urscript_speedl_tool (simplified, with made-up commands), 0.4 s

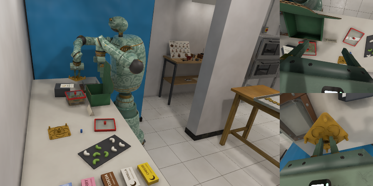R -496 604 1624, -8 97 24, -94 0 -34, 21. L -231 438 1280, 0 100 0, 33 0 -94, 110. Base. Camera 715, 4 40 91, 99 -10 0

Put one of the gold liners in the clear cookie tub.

right: speedl(in_tool([0.060, -0.146, -0.005, 0.18, 0.03, 0.66]), a=5)
right: rq_move(217)
left: speedl(in_tool([0.000, 0.000, 0.000, 0.00, 0.00, 0.00]), a=5)
left: rq_move(0)
set_base([0.000, 0.000, 0.000])
